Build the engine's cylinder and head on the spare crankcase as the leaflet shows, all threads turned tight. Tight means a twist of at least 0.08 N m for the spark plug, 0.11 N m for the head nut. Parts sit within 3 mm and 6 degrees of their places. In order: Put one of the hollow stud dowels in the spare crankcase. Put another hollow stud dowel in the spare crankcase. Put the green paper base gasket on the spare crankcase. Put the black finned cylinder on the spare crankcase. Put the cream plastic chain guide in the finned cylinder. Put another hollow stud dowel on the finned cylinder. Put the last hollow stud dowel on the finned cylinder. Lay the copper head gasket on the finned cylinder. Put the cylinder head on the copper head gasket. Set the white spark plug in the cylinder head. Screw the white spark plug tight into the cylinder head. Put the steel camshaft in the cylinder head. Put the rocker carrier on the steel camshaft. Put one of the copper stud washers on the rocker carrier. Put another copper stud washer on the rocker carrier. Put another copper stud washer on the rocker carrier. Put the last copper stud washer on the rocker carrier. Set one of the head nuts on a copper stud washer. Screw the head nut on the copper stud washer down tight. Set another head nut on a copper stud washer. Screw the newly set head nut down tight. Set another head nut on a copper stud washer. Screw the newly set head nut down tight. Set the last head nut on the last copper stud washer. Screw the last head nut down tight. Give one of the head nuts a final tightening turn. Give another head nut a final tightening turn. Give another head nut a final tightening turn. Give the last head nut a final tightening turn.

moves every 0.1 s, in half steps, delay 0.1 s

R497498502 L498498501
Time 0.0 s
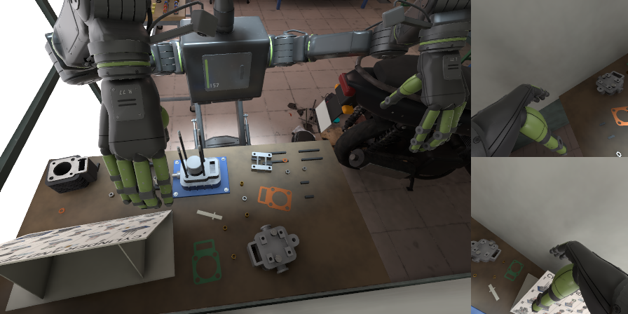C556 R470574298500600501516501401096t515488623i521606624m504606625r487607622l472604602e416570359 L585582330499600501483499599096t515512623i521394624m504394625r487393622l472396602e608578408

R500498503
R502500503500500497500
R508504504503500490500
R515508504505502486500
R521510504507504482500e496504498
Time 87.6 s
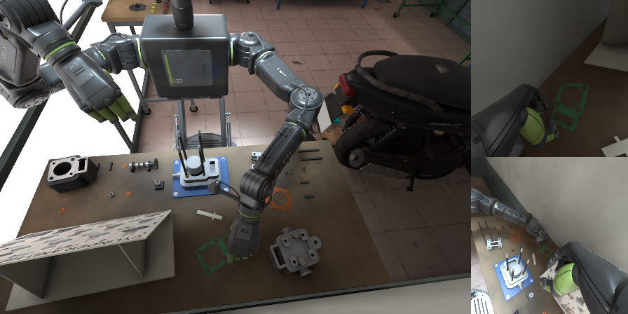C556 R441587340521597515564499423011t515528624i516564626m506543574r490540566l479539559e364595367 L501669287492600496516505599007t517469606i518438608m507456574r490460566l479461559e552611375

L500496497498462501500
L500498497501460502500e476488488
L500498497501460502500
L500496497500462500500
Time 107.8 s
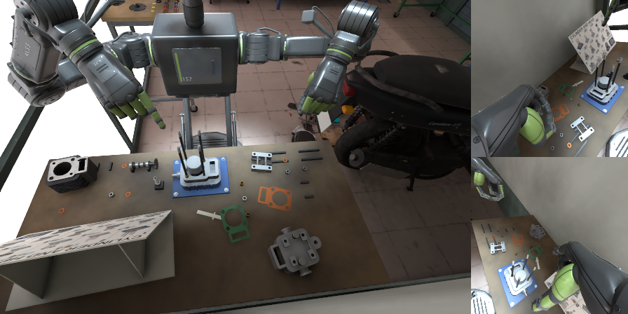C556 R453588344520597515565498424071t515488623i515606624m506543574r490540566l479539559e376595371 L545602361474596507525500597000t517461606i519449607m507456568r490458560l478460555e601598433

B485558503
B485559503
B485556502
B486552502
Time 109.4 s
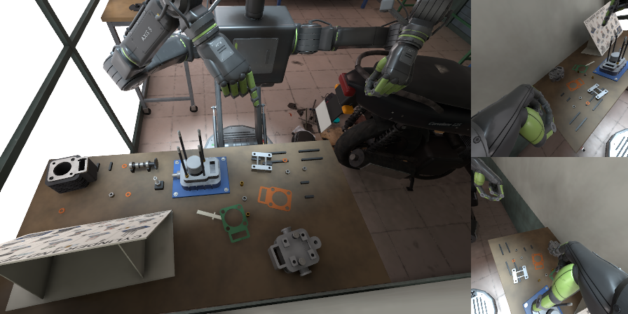C556 R502587361519597515566499425071t515488623i515606624m506543574r490540566l479539559e424595387 L593602379474596506523500597000t517461606i519450607m507456568r490458560l478460555e647597452

hold
hold
hold
hold
Li500501499
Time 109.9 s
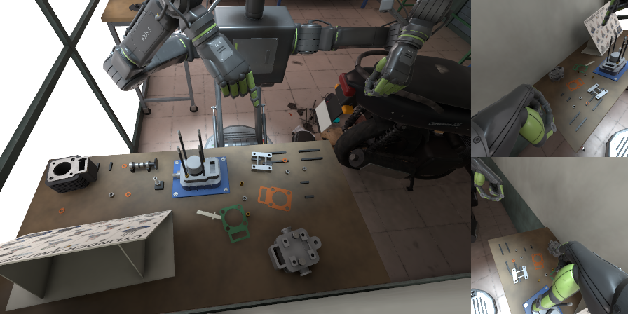C556 R502588361520597515566499425071t515488623i515606624m506543574r490540566l479539559e424595387 L593602379474596506523500597000t517461606i519449607m507456568r490458560l478460555e647597452

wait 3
R500506497500506500500t500515502i500491502
R500516490498514501500t500516500i500488502
R500528483498524504500t500515497i500488501
R500536477498530504500t500510491i500488494
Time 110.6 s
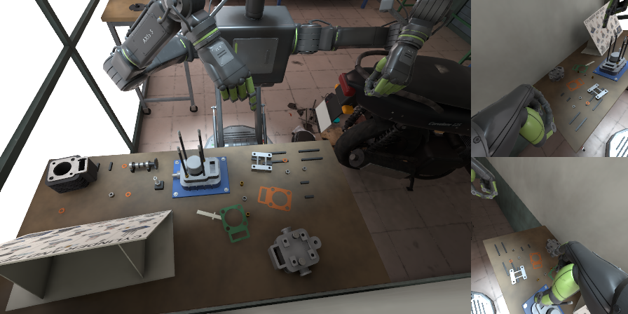C556 R502590359520597514561499421052t515502624i515596626m506543574r490540566l479539559e424595387 L593602379474596506523500597000t517461606i519449607m507456568r490458560l478460555e647597452

R504540475498532504500t501512484i500489489
R504542472498536504500t501510486i501488483
R504544472499536506500t501511491i501490488
R504544472499536506500t501510496i501490493
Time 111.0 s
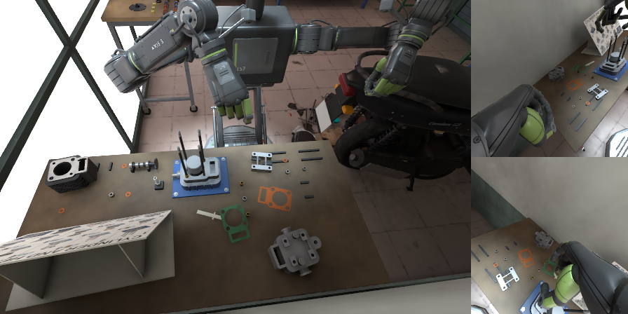C556 R503600353519598508539500408030t516516608i516579611m506543574r490540566l479539559e423597387 L593602379474596506523500597000t517461606i519449607m507456568r490458560l478460555e647597452

R503544470498536504500t501512499i501490498
R503544470498536504500t501507500i501494500
R504544472499536506500t500501499i501496498m500500499r500500499l500500499
R504544472499536506500t499496500i500496500m501500500r500500501l501500500
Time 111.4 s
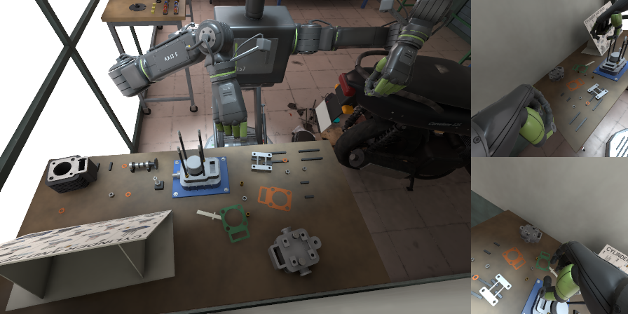C556 R504610345517598503513501401014t517527607i517569608m506543574r490540566l479539559e426599385 L593602379474596506523500597000t517461606i519449607m507456568r490458560l478460555e647597452

R503542470498536504500t500499500i500498500r500500501
R504544472498536504500t500506498i501491497m500500498r500500499l500501499
R504544472498536504500t500503500i500497500m500501500r500501500l500500501e529502488
R503544470498536507500t500502500i500498500l500500501
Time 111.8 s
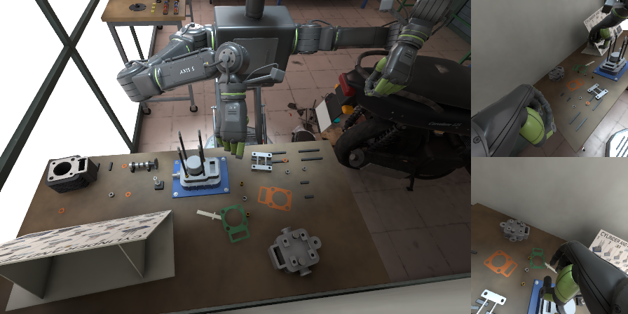C556 R505620339514599499485501401010t517528605i518563606m506543573r490540566l479539559e432601382 L593602379474596506523500597000t517461606i519449607m507456568r490458560l478460555e647597452

R503542470498536507500t501508498i501493498m500500499r500500498l500500499
R504544472499534506500t500501500i500498500m500500501r500499500l500500499e539500488
R504544472498534504500t501507497i501494497m500500498r500500498l500500498e540494490
R503542470498536504500t500497501i499505502m500500501r500500501l500500501e541488492
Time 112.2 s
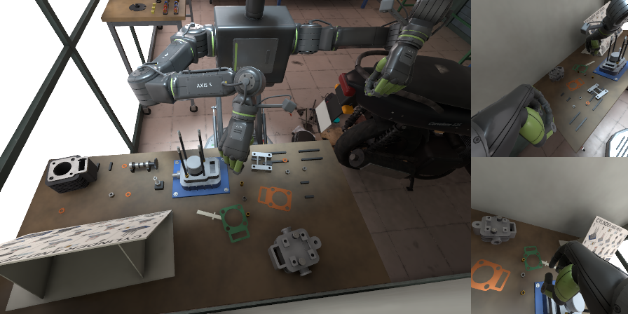C556 R506630331509600495460499408004t517533605i518559606m506543573r490540565l479539558e439601379 L593603379474596506523500597000t517461606i519449607m507456568r490458560l478460555e647597452

R503542470498536504500i499505502e548486491
R504544469498536504500t500496502
R506544471499536506500
R506546471499536506500e558510494
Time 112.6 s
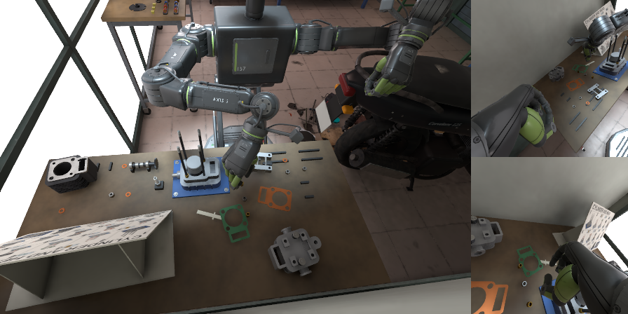C556 R507640324504600492436497423008t518531606i518564608m506543574r490540566l478539559e449600377 L593602379474596506523500597000t517461606i519449607m507456568r490458560l478460555e647597452

R503544470499536506500e560502497
R503542470498534504500e563512498
R504546472498534504500
R504546475499534506500
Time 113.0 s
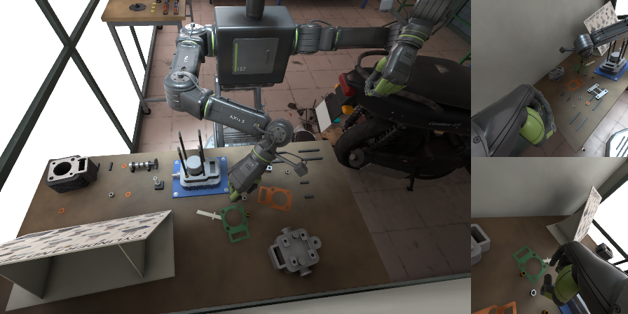C556 R508650317498600492418494443008t518530606i518564608m506543574r490540566l478539559e462602376 L593602379474596506523500597000t517461606i519449607m507456568r490458560l478460555e647597452

R505544476499534506500
R504542479498532504500
R500538487498526504500
R497534492497518502500
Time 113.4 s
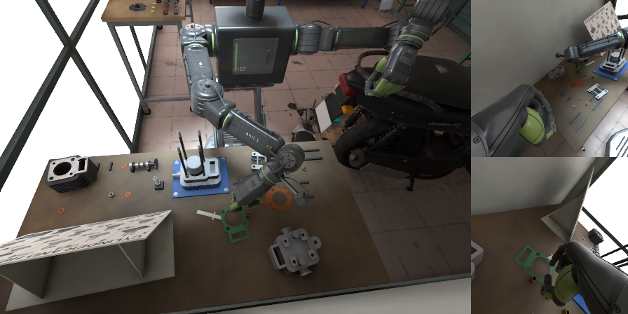C556 R509660312492599493407491464008t518530606i518564608m506543574r490540566l478539559e479610377 L593602379474596506523500597000t517461606i519449607m507456568r490458560l478460555e647597452

R498528497
R497522500500502500500
hold
R500502503
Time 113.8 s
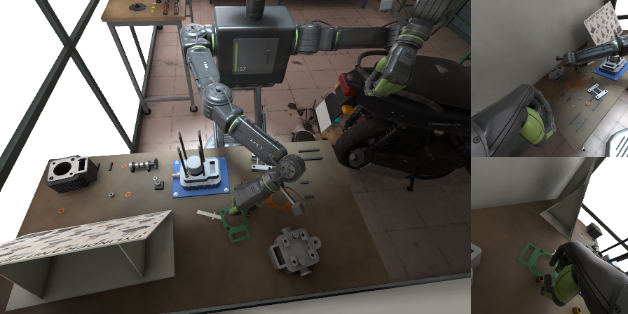C556 R509666311491599493405490470008t518530606i518564608m506543574r490540566l478539559e486614379 L593602379474596506523500597000t517461606i519449607m507456568r490458560l478460555e647597452

hold
R497498502
hold
hold
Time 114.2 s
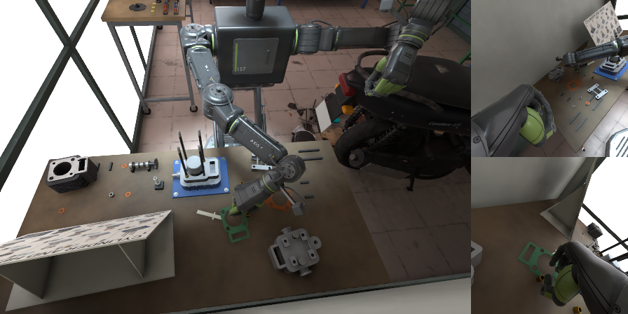C556 R509666311491599493405489470008t518530606i518564608m506543574r490540566l478539559e486615379 L593602379474596506523500597000t517461606i519449607m507456568r490458560l478460555e647597452

Li500501500
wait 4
R496496501
hold
R497498502
hold
hold
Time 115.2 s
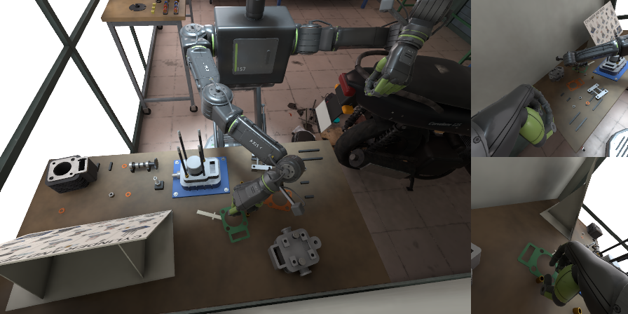C556 R508666311491599493405490470008t518530606i518564608m506543574r490540566l478539559e486614379 L593602379474596506523500597000t517461606i519449607m507456568r490458560l478460555e647597452

R498500504
R496504505
R498506507498500501500
R498506507
R498506507
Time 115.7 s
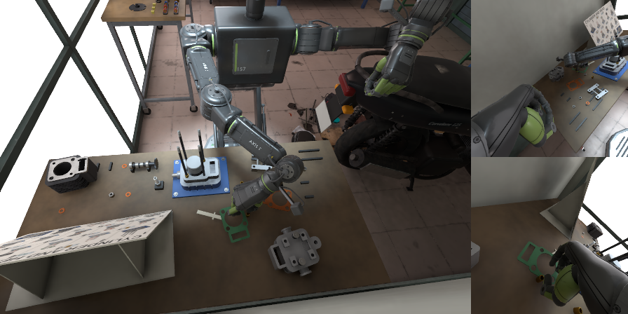C556 R508667311491599493405489470008t518530606i518564608m506543574r490540566l478539559e485615379 L593602379474596506523500597000t517461606i519449607m507456568r490458560l478460555e647597452

R498508507500498500500
R498508504
R497508502
R498508504
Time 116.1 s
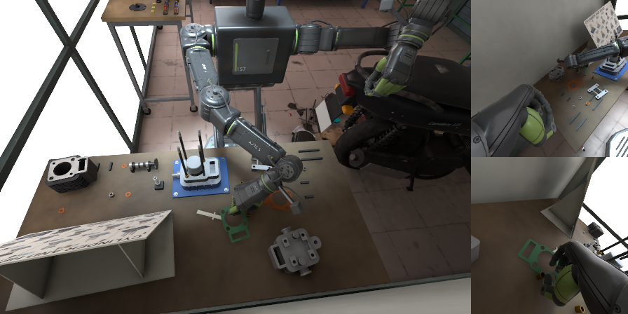C556 R508669312491599493406489469008t518530606i518564608m506543574r490540566l478539559e484616379 L593602379474596506523500597000t517461606i519449607m507456568r490458560l478460555e647597452

R497498502
hold
Rt499498501
R500498503
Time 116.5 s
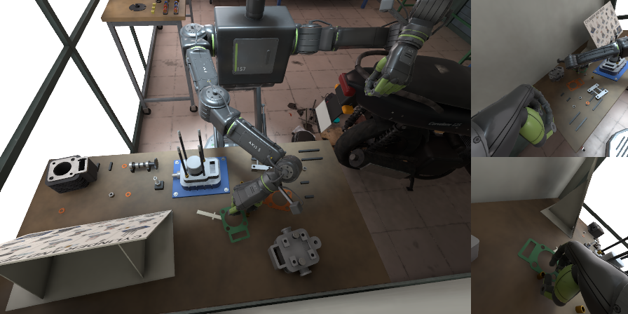C556 R508670312491599493406489469008t518531606i518564608m506543574r490540566l478539559e483616379 L593602379474596506523500597000t517461606i519449607m507456568r490458560l478460555e647597452

hold
hold
Rt500500501
hold
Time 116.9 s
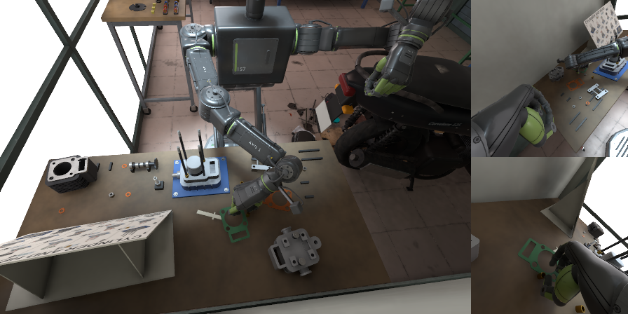C556 R508670312491599493406489469009t517529606i518564608m506543574r490540566l478539559e484616379 L593602379474596506523500597000t517461606i519449607m507456568r490458560l478460555e647597452

hold
Rt501500501
Rt501503500i501497500
R498500501t500505500i500495500
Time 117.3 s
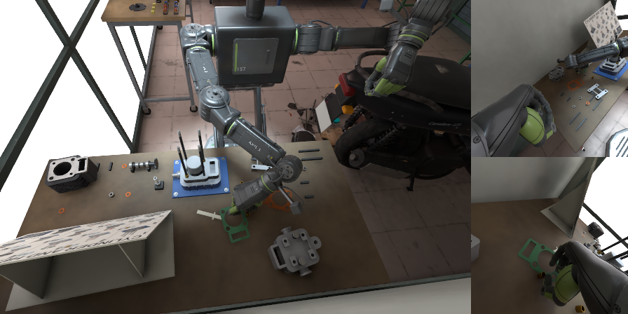C556 R508669312491599493406489469009t517530606i518564608m506543574r490540566l478539559e484616379 L593602379474596506523500597000t517461606i519449607m507456568r490458560l478460555e647597452

Rt500504500
R497500502i501495500
Rt500501500i501495500
Rt500501500i501495500
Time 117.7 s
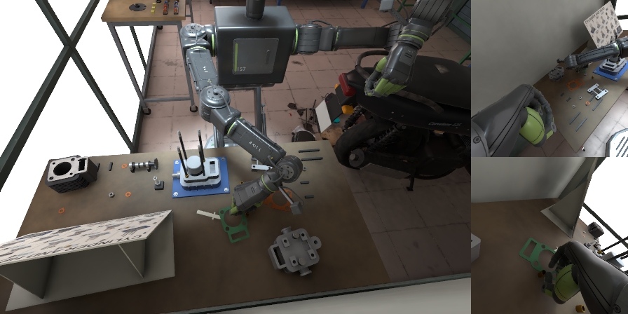C556 R509670312491599493406489469001t518535606i518559608m506543574r490540566l478539559e484616379 L593602379474596506523500597000t517461606i519449607m507456568r490458560l478460555e647597452

Rt500496500i500495500
Rt500497501i500497500
Rt500501500i500498499
R498500501t501506498i501496497m500500497r500500497l501500498
